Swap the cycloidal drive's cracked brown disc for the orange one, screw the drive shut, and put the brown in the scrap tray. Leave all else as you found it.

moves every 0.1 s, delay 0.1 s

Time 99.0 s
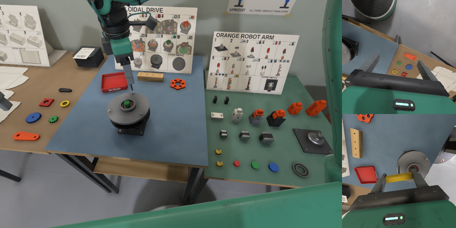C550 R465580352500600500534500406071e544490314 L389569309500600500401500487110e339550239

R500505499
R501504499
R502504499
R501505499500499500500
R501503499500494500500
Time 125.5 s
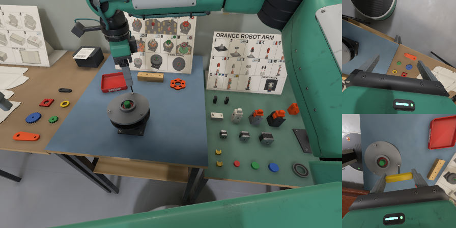C550 R465581353500600499480501598071e555518334 L389569309500600500401500487110e338550238

R502499500501556501500
R502499500500556501500
R502498500500557501500e494484491
R502499499501556501500
R502498498501556501500
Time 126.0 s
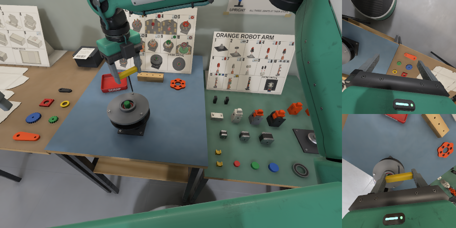C550 R465581353500600500584500555071e553507328 L389569309500600500401500487110e338550238

R502498498500556501500e491484488
R501498499500556501500
R501499498500556501500
R502499498500556501500e488482485
R502498498500557501500
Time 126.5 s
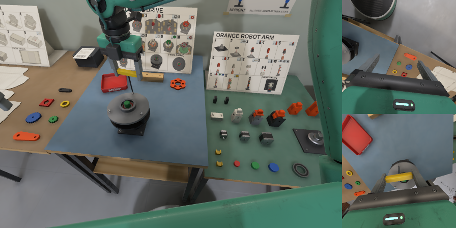C550 R465581353500600500588500452071e548497320 L389569309500600500401500487110e338550239

R501498498501557501500
R501500497501552501500
R501503498500532501500
R501505499
R501504500500496500500
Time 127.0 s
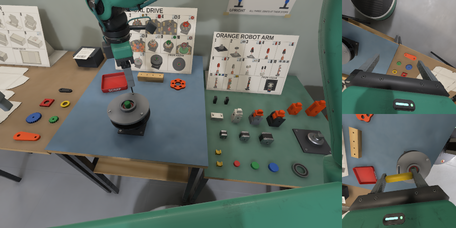C550 R465582352500600500534500406071e543491314 L389570309500600500401500487110e339550239

R502501499500486500500
R502499499500469500500
R502499500500453499500
R501500501500446498500
R501500501499444499500
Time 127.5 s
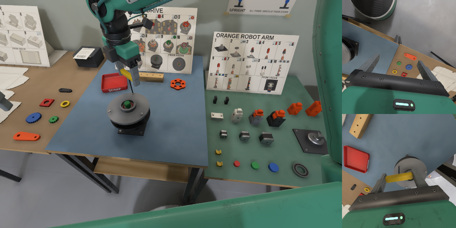C550 R465583352500600500579500438071e547495319 L389570309500600500401500487110e339550239

R501500501500444499500e509519515
R502500501500444499500
R501500501500444499500
R502500501500445499500
R502500500501444500500e505517510
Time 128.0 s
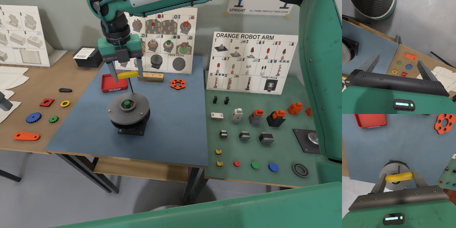C550 R465582353500600499587500549071e553508329 L389569309500600500401500487110e339550239

R502500500501444500500
R501501500501444499500
R501501500501444498500
R501501500500444498500e500516508
R502501500500444499500
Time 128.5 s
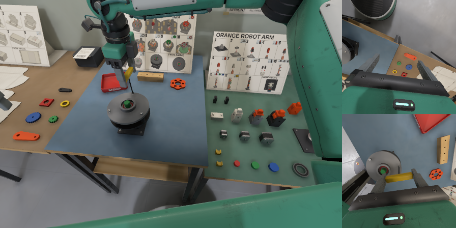C550 R465582353500600500508500600071e555515333 L389569309500600500401500487110e339550239

R502501499501445499500
R502501499501445499500
R502501499500444499500e499513505
R502501499500444499500
R502501499500444499500
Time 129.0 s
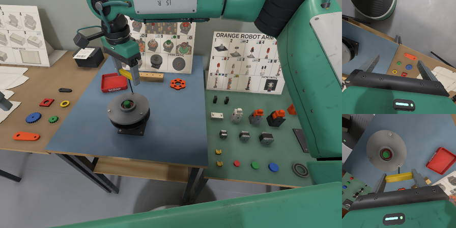C550 R465582353499600499417500555071e556523336 L389569309500600500401500487110e339550239

R502501499500447499500
R501501499500468499500
R501501499501489499500
hold
hold
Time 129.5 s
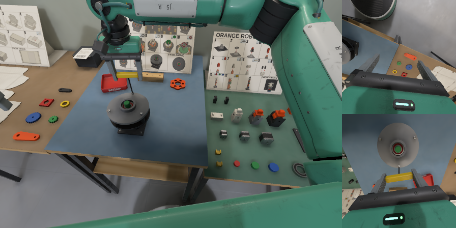C550 R465582353500600500400500496071e556528338 L389569309500600500401500487110e338550239

R501497499500505500500
R501494499500512500500
R501493499500530500500e497488496
R501496499501547500500e497484494
R501498500501555501500
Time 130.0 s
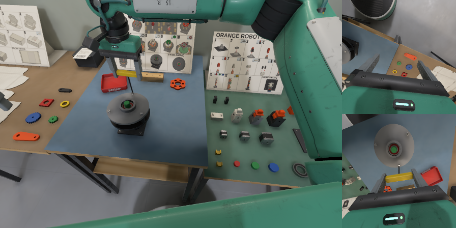C550 R465581353501600500408501539071e556523336 L389569309500600500401500487110e338550239

R501499500500556502500
R501499500500556502500
R501499500500556501500e496486494
R501498500500556501500
R501498500501556501500
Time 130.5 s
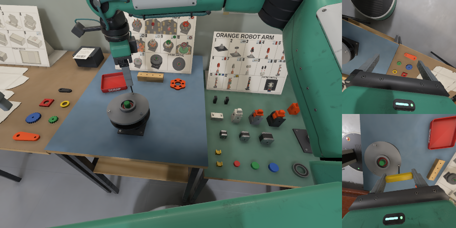C550 R465581353500600499480500598071e555518334 L389569309500600500401500487110e338550238

R502499500500556501500e495486492
R502499500500556501500
R502498500500557501500
R502498499500556501500
R502499499501556501500e492483489
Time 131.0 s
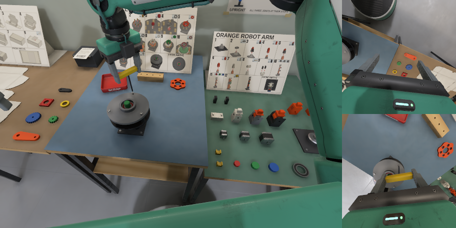C550 R465580353500600500578500563071e554509329 L389569309500600500401500487110e339550239

R502499498501556501500
R501498498500556501500
R501498498500557501500e488483486
R502498498500557501500
R502498497500556501500
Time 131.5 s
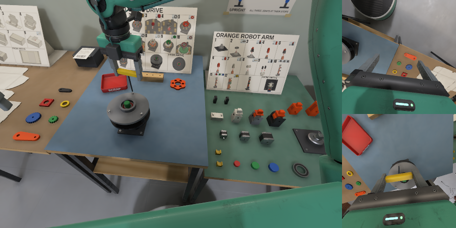C550 R465580353500600500588500452071e548497320 L389569309500600500401500487110e339550239

R501499498500556501500e484483482
R501500498501552501500
R501503498501532501500
R501505499
R502504500499496500500
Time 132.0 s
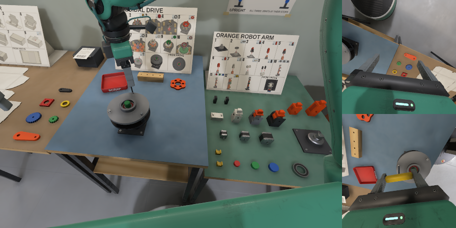C550 R465582352500600501534501406071e543490314 L389569309500600500401500487110e339550239

R502501500500486500500
R502499500500468499500
R501499500500451499500
R501500501500443499500
R502500501500442499500
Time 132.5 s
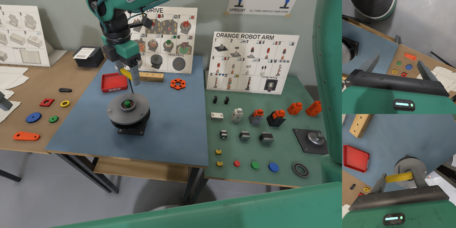C550 R465582353500600500580500440071e546495319 L389569309500600500401500487110e339550239

R501500501500442499500
R501500501500443499500
R501500501500443499500e506519513
R502501500500442499500
R502501500501442499500
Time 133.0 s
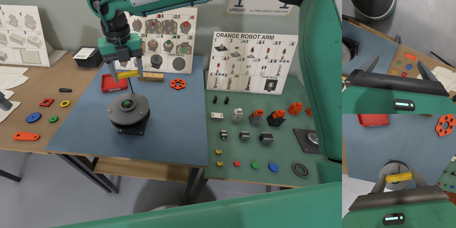C550 R465582353500600499589500545071e552506327 L389569309500600500401500487110e339550239

R502501500501442499500e503518510
R502501500500442499500
R501501500500442499500
R501501499501442499500e500516508
R502501499501442499500
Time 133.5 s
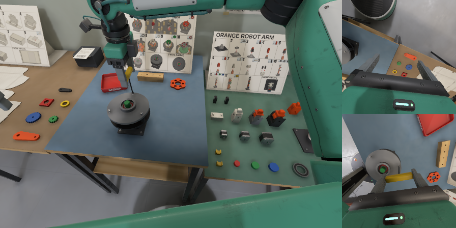C550 R465582353499600499499501600071e555516333 L389569309500600500401500487110e339550239

R502501499500442499500
R502501500500442498500
R502501499500442499500e498512505
R502501499501442499500
R502501499501442499500
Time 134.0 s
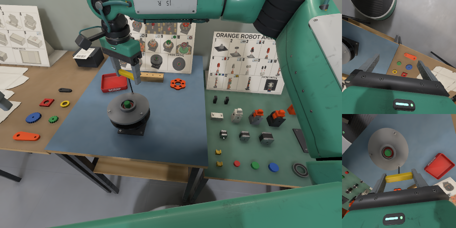C550 R465582353499600499410500543071e556524336 L389569309500600500401500487110e339550239

R502501499500442499500
R502501499500442499500
R502501499500442499500e497510503
R501501499500442499500
R501501499501446499500
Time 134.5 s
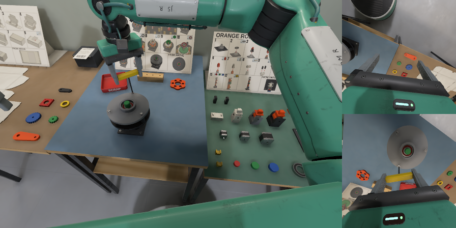C550 R465582353500600499421499438071e557530339 L389569309500600500401500487110e338550239

R501501499501466499500
hold
hold
R501501499500500500500
hold
hold
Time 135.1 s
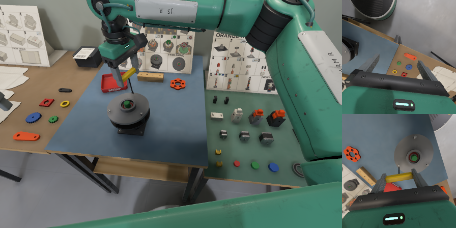C550 R465582353500600500453500412071e557533339 L389569309500600500401500487110e338550239

R501497499 L507499501500508500460
R502492499 L514499504500517500460
R504487498500503500500 L522499507500529500460
R508485497500507500500 L529499509500539500460e505493525
R521485495500511500500 L533500510500544500462e507492529
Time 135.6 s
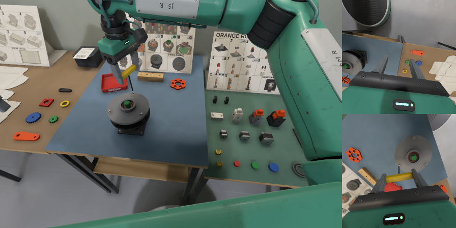C550 R466578353500600500450500413071e557531339 L396569311500600500402500520051e339549243

R534486493500515500500 L534500510500545500500e508495531
R542488491500517501500 L535501511501545500500e509496531
R544492490499518500500 L534501511501545500500e511496532
R545494490499518500500 L533502510500545500500e512499533
R544495490499517500500 L532503511500544500500e514498533
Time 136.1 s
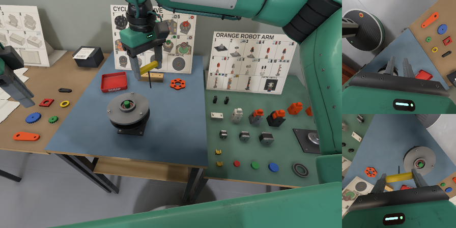C550 R486573349500600500427500432071e574527337 L414570318500600500452500588024e344545260

R545495491500517500500 L532504511500545500500e515496531
R546496491500518500500 L533505510501545500500e516492528
R545496490499518500500 L533507510501545500500e516496528
R544497490499518500500 L532508510500545500500e517502530
R544498491500518499500 L531510511500545500500e519506531
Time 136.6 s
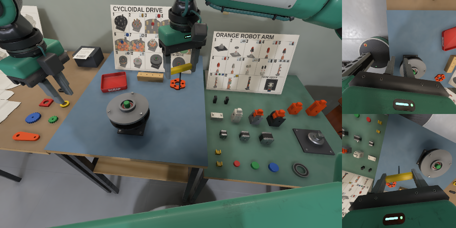C550 R510571344500600500408500461071e598526329 L432574324500600500536500593024e352543277

R545497491500517499500 L529513510501544500500e519508528
R544497490499517500500 L526516508501543500500e517510524
R544498490499518500500 L523519507500542500500e515512521
R544498491500518500500 L517520505500537500500
R544498490500517500500e536507471 L511519503500531500500
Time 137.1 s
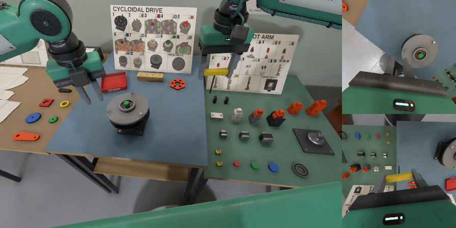C550 R537570338500600500400500497071e624529314 L447584329500600500595500531024e363549293

R544498490500517500500e534508469 L506517501500525500500
R544498490500518500500 L503514500501519499500
R544498491499518500500 L501509499501511499500
R544498491500517499500 L500505499
R544499490500517499500
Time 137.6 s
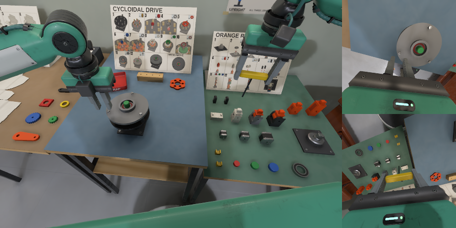C550 R559569334499600500404500527071e639534299 L449591330500600500600500502024e363553294

R543499490500517500500 L499500499
R538499492500516500500
R532499493500513499500
R521499495500509499500
R512498497500505500500
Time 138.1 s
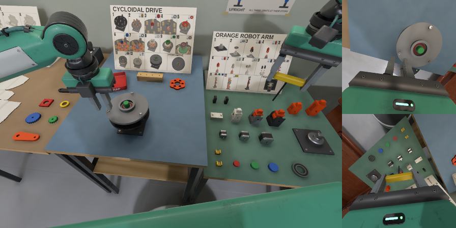C550 R579570330500600500416500554071e651544282 L448591330500600500600500502024e363554294

R505498498500502500500
R501499498
hold
hold
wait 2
R498499499e498494501 L499500499
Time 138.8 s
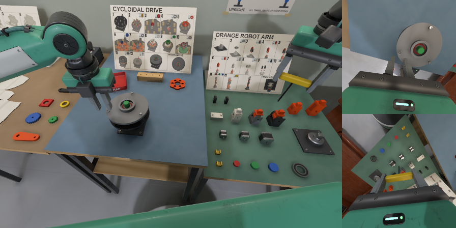C550 R581569329500600500417500556071e653545279 L448591330500600500600500502024e363554294

R497499499e498495502 L498500499
R498498499
hold
hold
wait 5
L500505501
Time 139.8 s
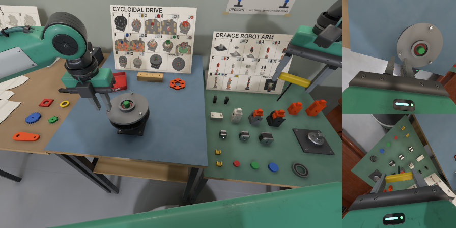C550 R581569330500600500417500556071e652544279 L448591330500600500600500502024e363554294

L500510503500500501500
L500513504
L500513503
L500509502
L500505501
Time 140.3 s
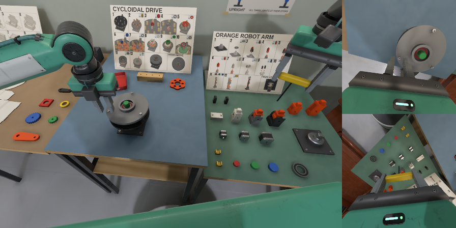C550 R581569330500600500417500556071e652544279 L448597332499600500600501502024e364557295

L500502500
L500500499500500500476
hold
hold
hold
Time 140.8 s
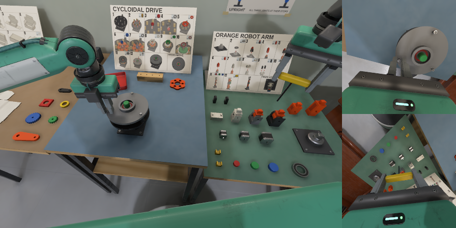C550 R581569330500600500417500556071e652544279 L448598332499600500600501502008e364557295

L500499499500501499500
L500500499500505499500
L499500499500511500500
L499499500500522500500
L500499500500531500500e501500501
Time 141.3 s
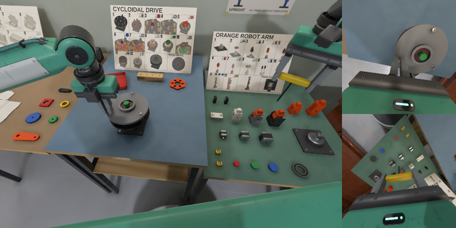C550 R581569330500600500417500556071e653544279 L448598332500600500600500494007e364558295

R499499499 L500500499500536500500
L500499500500537500500
L500499500501530500500
L500499500501519500500
L500499499500502500500
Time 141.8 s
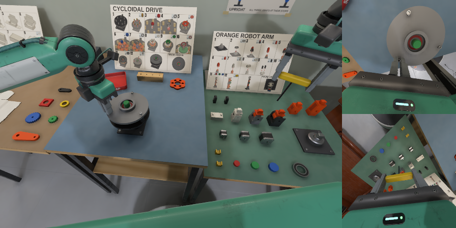C550 R581569330500600500417500556071e653544279 L448598332499600500578500437007e364558295

L500499499500486500500e500496500
L500499499501468500500
L500499499501454500500
L500499500500448499500
L500499500500445499500e499497499
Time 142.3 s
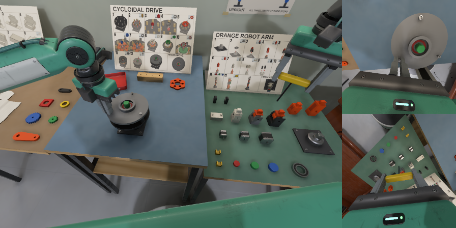C550 R581569330500600500417500556071e652544279 L448598332499600500598501480007e364558295

L500500499501444500500
L500499499500444501500
L499499499500444500500e499496499
L499500499500444500500
L500499499500444500500
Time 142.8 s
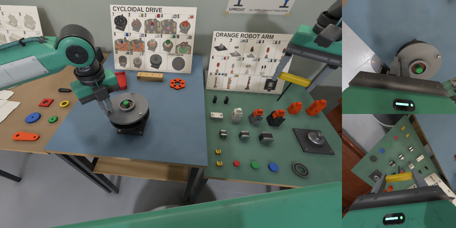C550 R581569330500600500417500556071e652544279 L449598332500600499572500569007e364555295

L500499499500444500500
L499500499500444500500e499495499
L499500499500444500500
L499499499501444500500
L499499499500444500500
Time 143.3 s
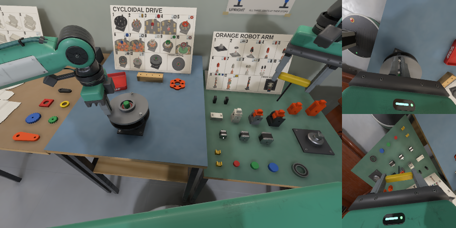C550 R581570330500600500417500556071e652544279 L449599332500600499474501597007e363554294

L499499499500444500500e499495499
L500499499500444500500
L500499498500444499500
L500500498500444499500e500495499
L500500498500444500500
